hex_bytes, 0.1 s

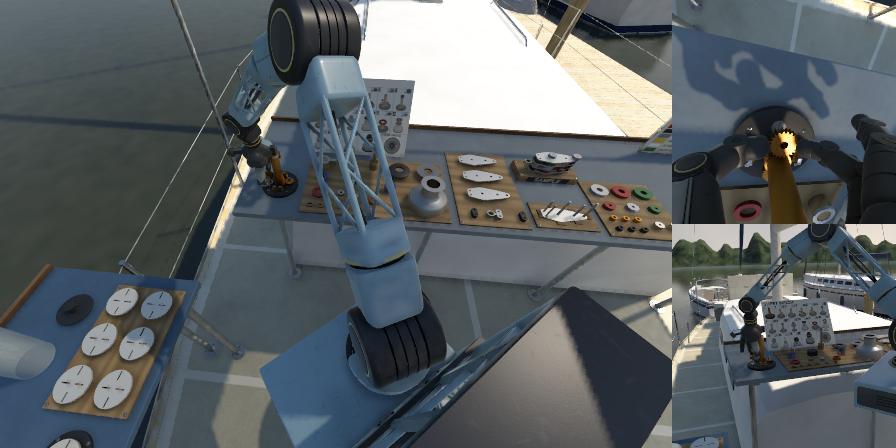R -264 724 800, 7 98 19, -2 -19 98, 30, tips 0 -29 158, 30 95 177, 0 25 161, -30 95 176. Base. Camera 770, 0 79 61, 100 0 0

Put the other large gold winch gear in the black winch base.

8037F58328027C87F5E5E800800800800800800800800800800800800800800800
